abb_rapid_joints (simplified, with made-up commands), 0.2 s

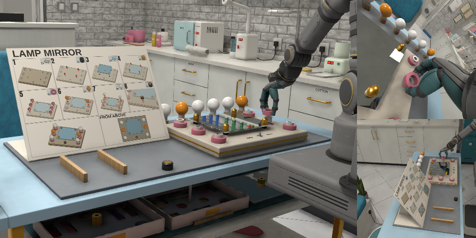R joints 28 8 11 129 3 7 -6, 460 -100 921, -1 0 -100, 97 -23 -1, 33, tips 13 15 104, 20 61 106, 5 61 105. Torso joints 537. Base. Camera -549 951 1234, 80 -55 -24, -56 -83 4
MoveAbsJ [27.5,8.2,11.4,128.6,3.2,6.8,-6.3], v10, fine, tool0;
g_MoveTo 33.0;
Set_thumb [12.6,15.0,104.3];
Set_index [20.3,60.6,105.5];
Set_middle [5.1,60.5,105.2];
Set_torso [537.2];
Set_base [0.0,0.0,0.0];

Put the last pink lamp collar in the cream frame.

MoveAbsJ [28.3,9.3,11.9,128.9,3.6,4.9,-7.1], v30, fine, tool0;
g_MoveTo 18.5;
Set_thumb [14.2,34.4,99.9];
Set_index [18.9,50.4,103.4];
Set_middle [5.1,51.4,102.2];
Set_base [0.2,-0.2,0.0];
